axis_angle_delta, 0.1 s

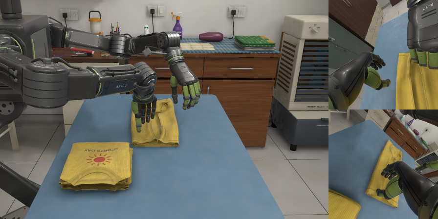R 436 -140 63, -1 2 -100, 2 100 2, 46, tips 15 16 124, 21 77 125, 4 78 126, -12 77 121, -28 79 109. L 578 -65 109, 0 0 -100, -52 86 1, 45, tips 15 -17 125, 21 -77 125, 4 -77 125, -12 -78 122, -28 -79 110. Base. Camera 465 -1140 517, 5 93 -37, 100 -4 2

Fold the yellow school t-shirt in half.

right position: 0.0 0.0 -0.5; thumb: 0.0 0.0 0.0; index: 0.0 0.0 0.0; middle: 0.0 0.0 0.0; ring: 0.0 0.0 0.0; little: 0.0 0.0 0.0
left position: -1.0 -2.8 -1.0; rotation: 0.01 0.01 -1.00 8.0; gripper: 4.5; thumb: 0.0 0.0 0.0; index: 0.0 0.0 0.0; middle: 0.0 0.0 0.0; ring: 0.0 0.0 0.0; little: 0.0 0.0 0.0
